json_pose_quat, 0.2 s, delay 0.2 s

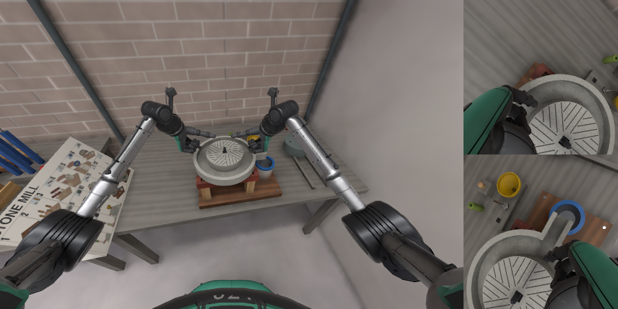R 564 -43 290, 23 81 -55, 30 -59 -75, 72, tips 15 -12 123, 15 106 124, 6 44 74, -10 40 66, -21 39 59. L 564 103 290, 21 -81 -54, -31 -58 75, 72, tips 15 12 123, 16 -105 124, 6 -44 74, -10 -40 66, -22 -39 60. Base. Head 0 42. Camera 102 0 677, 71 0 -70, 0 -100 0
{"right": {"position": [0.564, -0.043, 0.290], "rotation": [0.443, -0.875, -0.086, -0.173], "gripper": 0.072, "thumb": [0.015, -0.012, 0.123], "index": [0.015, 0.106, 0.124], "middle": [0.006, 0.044, 0.074], "ring": [-0.010, 0.040, 0.066], "little": [-0.021, 0.039, 0.059]}, "left": {"position": [0.564, 0.103, 0.290], "rotation": [0.446, 0.874, -0.091, 0.170], "gripper": 0.072, "thumb": [0.015, 0.012, 0.123], "index": [0.016, -0.105, 0.124], "middle": [0.006, -0.044, 0.074], "ring": [-0.010, -0.040, 0.066], "little": [-0.022, -0.039, 0.060]}, "base": [0.000, 0.000, 0.000], "head": [-0.001, 0.734]}

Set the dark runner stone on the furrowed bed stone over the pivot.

{"right": {"position": [0.563, -0.058, 0.300], "rotation": [0.427, -0.867, -0.179, -0.182], "gripper": 0.054, "thumb": [0.015, 0.001, 0.124], "index": [0.015, 0.093, 0.125], "little": [-0.021, 0.039, 0.060]}, "left": {"position": [0.565, 0.103, 0.321], "gripper": 0.051, "thumb": [0.015, 0.000, 0.124], "index": [0.015, -0.086, 0.125], "middle": [0.006, -0.044, 0.075], "ring": [-0.011, -0.040, 0.066], "little": [-0.021, -0.039, 0.060]}, "head": [0.002, 0.734]}
